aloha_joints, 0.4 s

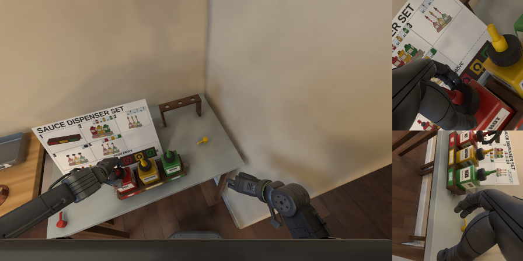R joints -31 23 -6 132 38 -58 -69, 312 -161 152, 40 -11 -91, 26 97 0, 62, tips 12 2 104, 20 77 105, 5 76 105, -8 34 55, -18 33 50. L joints -19 62 -23 127 8 -57 64, 356 295 152, 0 0 -100, -99 -11 0, 53, tips 13 -6 104, 20 -72 105, 6 -72 105, -8 -34 55, -18 -33 50. Torso joints 929. Base. Head 0 55. Camera 123 0 769, 57 0 -82, 0 -100 0
[-0.330, 1.087, -0.395, 2.223, 0.141, -0.987, 1.126, 0.66, 0.013, -0.006, 0.104, 0.020, -0.072, 0.105, 0.006, -0.072, 0.105, -0.008, -0.034, 0.055, -0.018, -0.033, 0.050, -0.546, 0.400, -0.099, 2.300, 0.656, -1.014, -1.204, 0.77, 0.012, 0.002, 0.104, 0.020, 0.077, 0.105, 0.005, 0.076, 0.105, -0.008, 0.034, 0.055, -0.018, 0.033, 0.050, 0.929, 0.000, 0.000, 0.000, 0.001, 0.960]

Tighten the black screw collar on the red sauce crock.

[-0.329, 1.082, -0.395, 2.224, 0.134, -0.996, 1.126, 0.58, 0.013, -0.012, 0.104, 0.020, -0.067, 0.105, 0.006, -0.066, 0.105, -0.008, -0.033, 0.055, -0.017, -0.033, 0.049, -0.546, 0.400, -0.099, 2.300, 0.656, -1.013, -1.204, 0.77, 0.012, 0.002, 0.104, 0.020, 0.077, 0.105, 0.005, 0.076, 0.105, -0.008, 0.034, 0.055, -0.018, 0.033, 0.050, 0.929, 0.000, 0.000, 0.000, 0.001, 0.960]
